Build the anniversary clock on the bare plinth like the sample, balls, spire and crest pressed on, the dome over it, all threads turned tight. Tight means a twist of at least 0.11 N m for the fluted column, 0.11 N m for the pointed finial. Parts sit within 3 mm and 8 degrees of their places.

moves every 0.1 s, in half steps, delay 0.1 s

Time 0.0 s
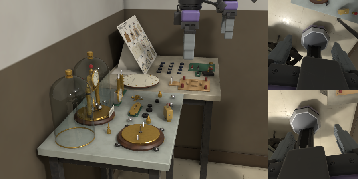C522 R587565546500600500513500599094e645515607 L538563473500600500514500599094e599503415

hold
R500496500 L500494500
R500484500e500484500 L500482500e500484500
R500464500e500466500 L500464500e500466500
R500444500e500448498 L500446500e500448500
R502430500e502436498 L502430500e502438502
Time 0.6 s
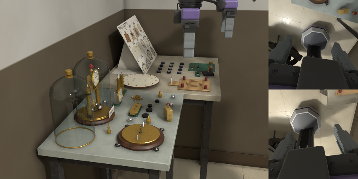C522 R587563546500600500513500599094e645514607 L538561473500600500514500599094e599501415

R502430500e502436498 L502432500e502436502
R502434500e502436498 L500432500e502438502
R500438500e500440498 L500438500e500440500
R500442500e500440500 L500442500e500442500
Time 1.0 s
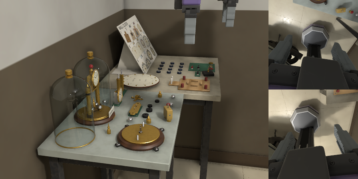C522 R587553546500600500514500599094e645504606 L538551473500600500514500599094e599492415

R500442500e500440500 L500442500e500442500
R500444500e498442500 L500446500e500442500
R500454500e496446502 L500454498e498444498
Le498460498
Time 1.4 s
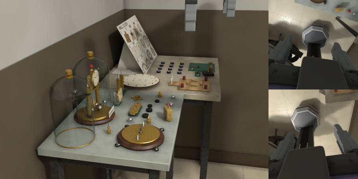C522 R587544546500600500513500599094e645495606 L538542473500600500514500599094e599483415

hold
L500496500
hold
hold
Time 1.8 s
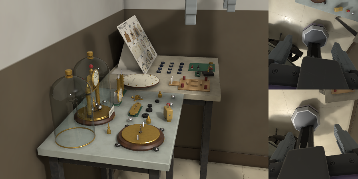C522 R587541546500600500513500599094e645491607 L538538472500600500514500599094e599478415

hold
hold
hold
B500500504
B500500512
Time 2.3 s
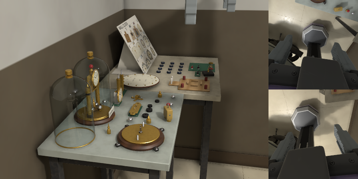C522 R587541546500600500513500599094e645491607 L538538473500600500514500599094e599478415

B500500522
R500498496 L500500496 B500500532
B500500540
B500500549
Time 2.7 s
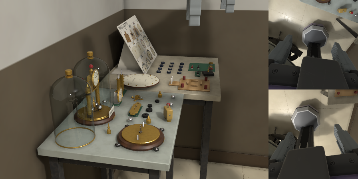C522 R583541541500600500507500600094e639491605 L539538464500600500507500600094e603478411

B500500556
B500500564
R500500498 L502500498 B500500570
B500500576
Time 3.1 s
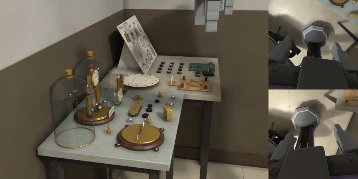C522 R575541525500600500491500600094e621490598 L544538443500600500491500600094e614478401

B500500580
B500500584
L502498498 B500500587
B500500589
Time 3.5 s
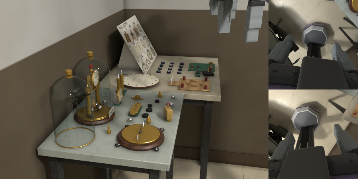C522 R569541502500600500469500595094e598490584 L557538415500600500469500595094e634478390

B500500590
B500500590
B500500590
B500500588
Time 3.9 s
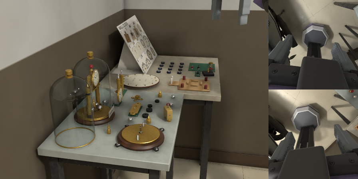C522 R568541476500600500447500585094e576490562 L579538388500600500447500585094e659478383

B500500585
B500500580
L500500502 B500500575
B500500569
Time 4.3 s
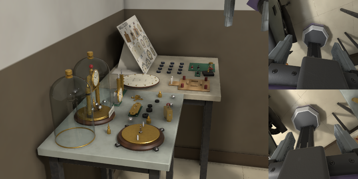C522 R574541451500600500429500570094e561490537 L604538368500600500429500570094e684478383

B500500563
B500500556
L498500502 B500500549
B500500540
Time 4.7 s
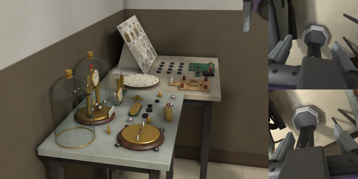C522 R580541436500600500419500558094e554490516 L623538359500600500419500558094e702478386

B500500531
R498500502 B500500521
L496498502 B500500512
R496500504 B502500502
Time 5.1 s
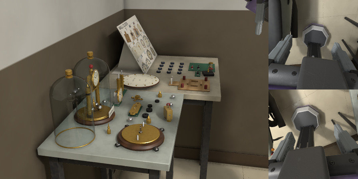C522 R585541428500600500413500550094e551490505 L635538355500600500413500550094e711478389

B508500489
R498500502 B517500474
L494502496 B526499458
B535498445
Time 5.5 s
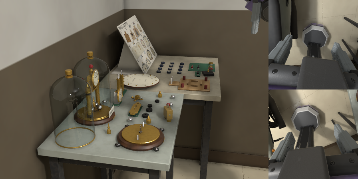C522 R582540429500600500415500553094e550490505 L628538354499600500415500553094e707478386

R492502496 L490504497 B543497434
B549497428
B552496423
B553496419
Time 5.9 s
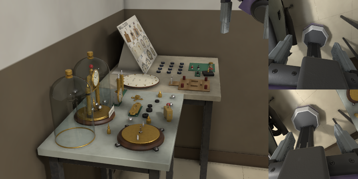C522 R565540431500600500425500566094e546491513 L599538350500600500425500566094e680478369

L498500502 B553496419
B551496424
B547497430
B540497439
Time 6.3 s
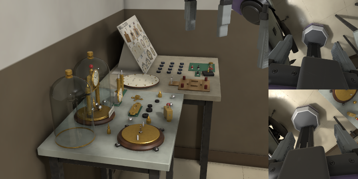C522 R543540440500600500441500581094e543491524 L558538353500600500441500581094e642478354

B533498451
L508496502 B524499464
B515499480
R506498498 L508496498
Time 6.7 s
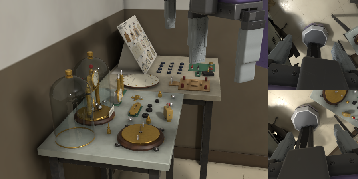C522 R528541449500600500454500589094e542491531 L530539360500600500454500589094e615478348

L510496495
L508498498
hold
hold
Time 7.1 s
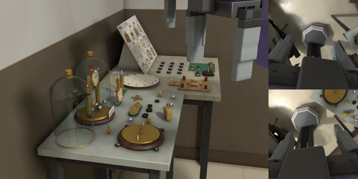C522 R529540448500600500455500589094e542490531 L530538360500600500455500589094e613478348

hold
hold
hold
hold
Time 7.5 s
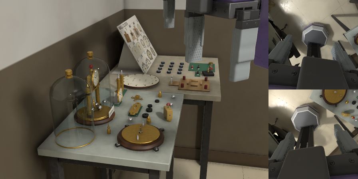C522 R528541449500600500455500589094e542490531 L530538360500600500455500589094e613478348

R498496508500502500500
R495498518500504500500
R488516539500506500500
R481538559500508500460
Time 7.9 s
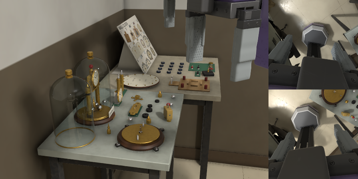C522 R528540450500600500456500590094e542491532 L530538360500600500455500589094e613478348

R475564584500510500460
R470582602500512500466
R467594614500514500500
R465598618500516500500
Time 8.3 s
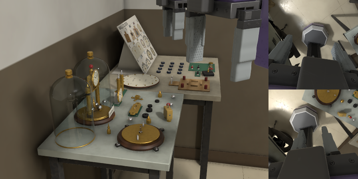C522 R524549462500600499461500592039e544500542 L530538360500600500455500589094e613478347

R465600620502516500500
R465600620502516500500
R465600620502514500500e569672556
R465600620502514500500e578668537
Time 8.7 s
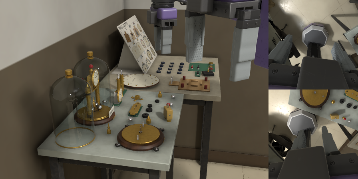C522 R518564480500600499469501595039e550523555 L530538361500600500455500589094e612478347

R465604620502516500500e588648525
R465608618502518502500e593634513
R468616610502518500500e590612505
R470622602504516500500e586596499
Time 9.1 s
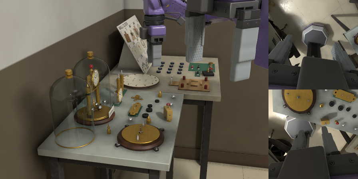C522 R513580498500600498476502597039e563547560 L530538361500600500455500589094e613478347

R473630592504516500500e575590486
R477636581504516502500e571594474
R480646569502518500500e566594464
R485650557502518500500e554570471
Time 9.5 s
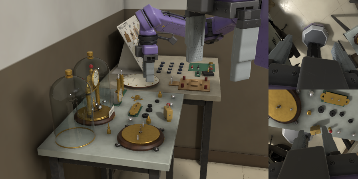C522 R509599512500600499485501599039e575562559 L530538361500600500455500589094e613478347

R488652541502516500500e539540484
R492648531502514502500e529526488
R495628518502512502500e516512495
R497602512e508502500
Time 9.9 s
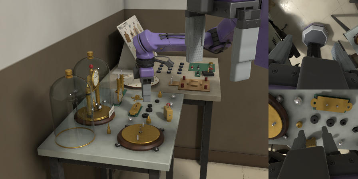C522 R507622518501600500493500600039e582571555 L530538361500600500455500589094e613478348

R498566506e500496502
R498534504500502502500e500494504
hold
hold
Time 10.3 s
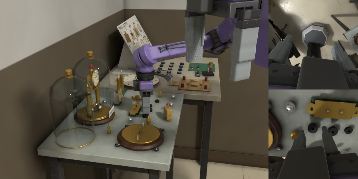C522 R507632519500600500496500600039e582571555 L530538361500600500455500589094e613478348

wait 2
R500512498
R500522498
R500532498
R498532498e501514490
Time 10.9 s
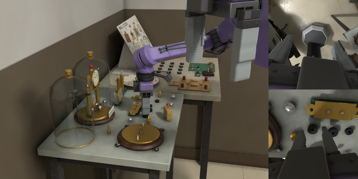C522 R507634519500600500496500600039e582571555 L530538361500600500455500589094e613478348

R500524498
hold
hold
R500502500500500500461
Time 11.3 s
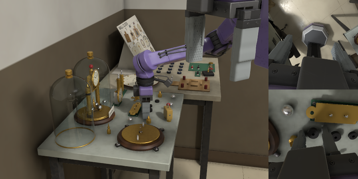C522 R507638519500600500496500600039e582573554 L530538361500600500455500589094e613478348

hold
hold
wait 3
Re494488508
Re485466521
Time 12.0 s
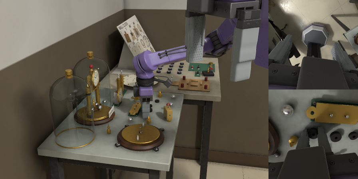C522 R507638519500600500496500600023e582573554 L530538361500600500455500589094e612478347

Re474444532
R500500500e466430536
R500496500e464424534
R500478500e470428530
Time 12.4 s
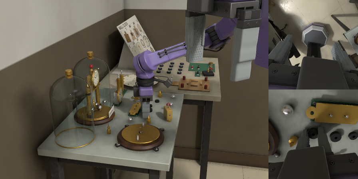C522 R507638519500600500496500600023e579566557 L530538361500600500455500589094e612478347

R500454496
R499426482
R498406462
R494406430e452454503
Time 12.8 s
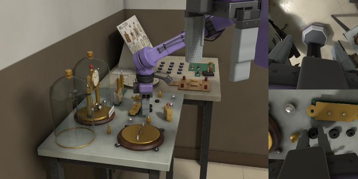C522 R507633518500600500496500600023e576557561 L530538361500600500455500589094e612478347

R492420402e424442494
R489442386
R491462382
R492488396
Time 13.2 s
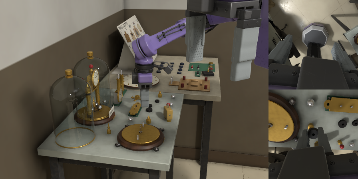C522 R505620506500600500496500600023e566548561 L530538361500600500455500589094e612478348

R493514416
R494538440
R498554462
R499550478
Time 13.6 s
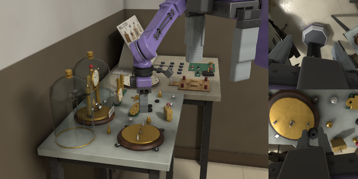C522 R504620492500600501496499600023e546524552 L530538360500600500455500589094e613478348

R499534490
hold
R500506500
hold
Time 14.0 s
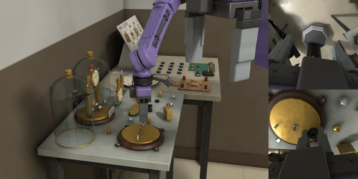C522 R504626489500600500496500600023e539520546 L530538361500600500455500589094e612478348

hold
hold
R500504500
R500510500
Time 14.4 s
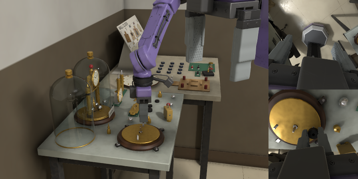C522 R504627489500600500496500600023e539520546 L530538360500600500455500589094e612478348

R500514500
R500518500
hold
R498508500500502500500
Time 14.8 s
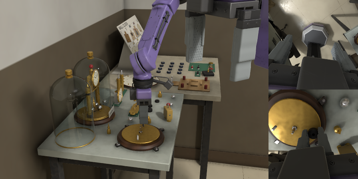C522 R504629489500600500496500600023e538520544 L530538360500600500455500589094e612478348

hold
hold
hold
R500510500
R500520500
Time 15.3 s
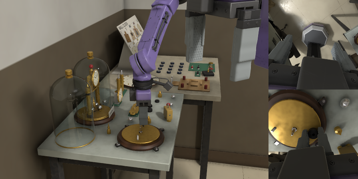C522 R504629489500600500497500600023e538520544 L530538361500600500455500589094e612478348

R500522500
R500520500500500500511
hold
hold
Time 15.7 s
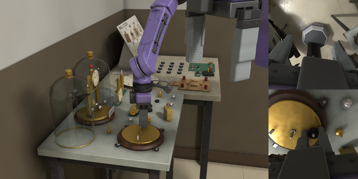C522 R504632489500600500497500600034e536520542 L530538360500600500455500589094e612478348

hold
hold
hold
R500476500
R500452504
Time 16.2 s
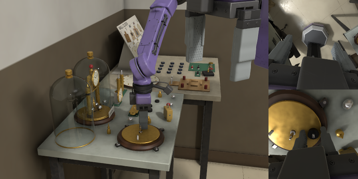C522 R504633489500600500497500600034e536521542 L530538361500600500455500589094e612478348

R503430516
R506424530e575534576
R508442542
R511464543500498500500e609644582
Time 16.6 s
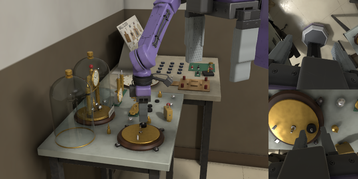C522 R504626490500600500497500600034e542521548 L530538360500600500455500589094e612478348

R511486543e612668562
R511496547e602654538
R509500558
R513504587
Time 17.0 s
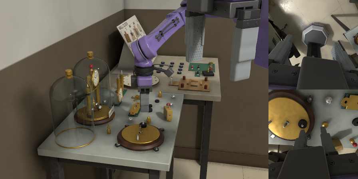C522 R505620497500600499496501600034e558542559 L530538361500600500455500589094e612478347

R519508617
R522512641e629570510
R525518649e622556505
R524534633502500500500e600546496
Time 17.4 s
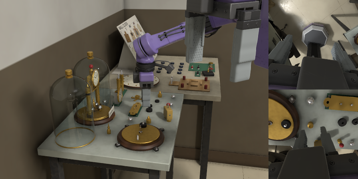C522 R507621511500600499496501600034e574555562 L530538360500600500455500589094e612478347

R520550607e572536492
R512562571e541528490
R506564540e519522491
R503546518e506514494
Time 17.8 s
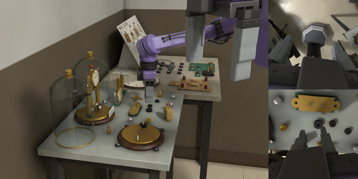C522 R510625528500600499496501600034e588562561 L530538361500600500455500589094e612478347

hold
hold
R502502500
hold
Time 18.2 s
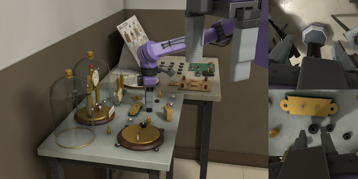C522 R511633531500600500496500600034e588564560 L530538361500600500455500589094e612478348

hold
R500514500
R500526500
R500534500
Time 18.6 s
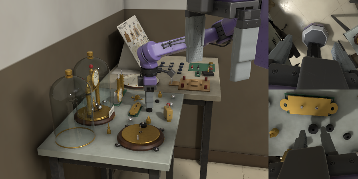C522 R511633531500600500496500600034e589564560 L530538360500600500455500589094e612478348

R502534500e498512492
R502524500
hold
hold
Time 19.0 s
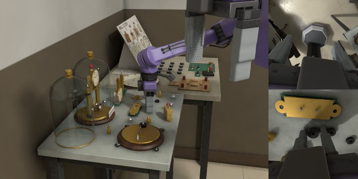C522 R511638531500600500496500600034e588565559 L530538361500600500455500589094e612478348

R500500500500500500466
R500500500
hold
hold
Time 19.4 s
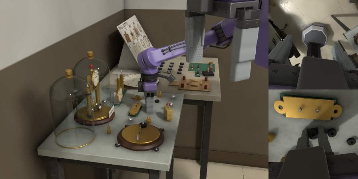C522 R511638531500600500496500600024e588565559 L530538361500600500455500589094e612478347

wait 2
Re496492504
Re489476513
Re481460519
R500490500
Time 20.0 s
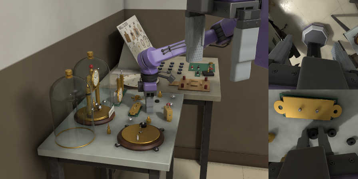C522 R511638531500600500496500600024e588564559 L530538360500600500455500589094e612478347

R500468498
R497442490
R494416474
R491410448
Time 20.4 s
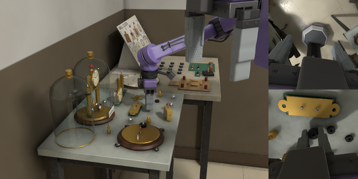C522 R511634531500600500496500600024e586559562 L530538361500600500455500589094e612478347

R485420415
R479442387e414456501
R476464365e385446491
R474478355
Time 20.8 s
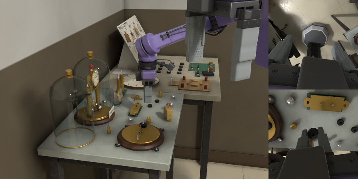C522 R508622519500600500496500600024e580553564 L530538361500600500455500589094e612478348

R475484351
R475486353
R475486355
R474488357
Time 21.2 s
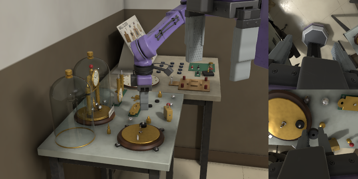C522 R504619496500600501495499600024e556537559 L530538361500600500455500589094e613478348

R474490355
R476502363
R481520381
R487542411
